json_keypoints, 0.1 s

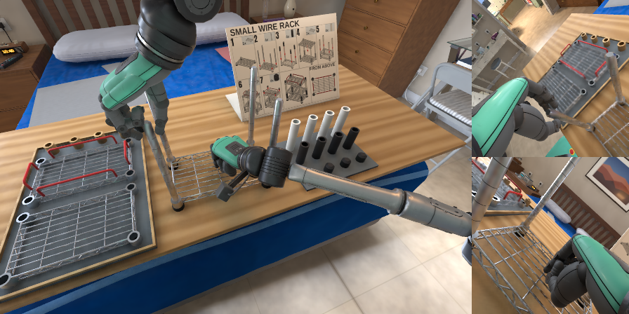R 524 99 233, 28 28 -92, 64 66 40, 0, tips 21 44 80, 17 51 125, 6 44 74, -10 40 66, -22 38 60. L 415 187 447, -1 0 -100, 19 -98 0, 19, tips 15 -30 125, 24 -63 126, 6 -64 126, -10 -40 66, -22 -39 59. Base. Head 6 39. Camera 142 8 683, 68 8 -73, 10 -100 -1
{"right": {"points": [490.1, 65.5, 343.4, 517.5, 92.5, 229.3, 530.3, 105.7, 237.2], "thumb": [21.2, 44.1, 80.4], "index": [16.7, 50.8, 125.3], "middle": [5.9, 43.7, 74.4], "ring": [-9.8, 40.2, 66.5], "little": [-22.3, 38.4, 60.2]}, "left": {"points": [415.6, 187.1, 566.6, 418.4, 168.1, 446.6, 411.2, 206.1, 446.6], "thumb": [15.1, -30.2, 124.7], "index": [24.0, -63.5, 125.6], "middle": [6.0, -64.2, 125.6], "ring": [-9.6, -40.3, 65.8], "little": [-21.7, -39.3, 59.4]}, "base": [0.0, 0.0, 0.000], "head": [0.099, 0.684]}

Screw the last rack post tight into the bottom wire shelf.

{"right": {"points": [492.1, 65.3, 328.1, 517.4, 89.8, 213.0, 530.4, 103.1, 220.4], "thumb": [21.5, 44.0, 80.6], "index": [16.8, 49.5, 124.2], "middle": [5.9, 43.5, 74.9], "ring": [-9.8, 40.2, 66.4], "little": [-22.3, 38.4, 60.1]}, "left": {"points": [417.9, 187.2, 565.3, 420.6, 168.1, 445.2, 413.4, 206.0, 445.3], "thumb": [14.9, -30.2, 124.8], "index": [24.0, -63.4, 125.6], "middle": [6.0, -64.1, 125.6], "ring": [-9.7, -40.3, 65.4], "little": [-21.5, -39.3, 59.5]}, "base": [-0.1, 0.1, 0.000]}
